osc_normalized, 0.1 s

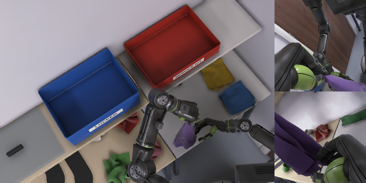R 391 -44 125, -8 97 -24, 100 8 0, 23, tips 15 28 125, 21 66 125, 4 66 125, -12 66 122, -28 69 109. L 412 -5 373, -9 -9 -99, 72 68 -13, 0, tips 11 -42 124, 21 -47 124, 2 -50 127, -12 -47 122, -28 -49 109. Base. Camera 51 321 1932, 36 -13 -92, -55 -83 -10

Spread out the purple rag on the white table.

[-0.012, 0.027, -0.001, 0.027, 0.005, 0.030, 0.51, 0.000, 0.000, 0.000, 0.000, 0.000, 0.000, 0.000, 0.000, 0.000, 0.000, 0.000, 0.000, 0.000, 0.000, 0.000, 0.000, 0.000, 0.000, 0.000, 0.000, 0.000, 1.00, 0.000, 0.000, 0.000, 0.000, 0.000, 0.000, 0.000, 0.000, 0.000, 0.000, 0.000, 0.000, 0.000, 0.000, 0.000, 0.000, 0.000, 0.000]
